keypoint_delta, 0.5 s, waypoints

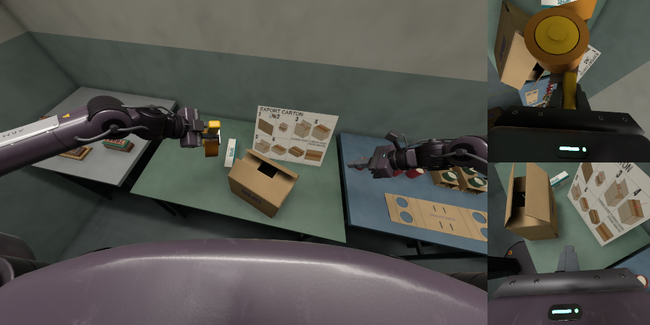R 404 520 322, -49 79 37, 60 0 80, 0. L -101 417 391, 63 63 46, -9 -53 84, 22. Base. Camera 847, 0 84 54, 100 0 0

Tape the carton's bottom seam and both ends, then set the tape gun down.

R499499499498502497503502504 L533472489509505480523463515 B500500500
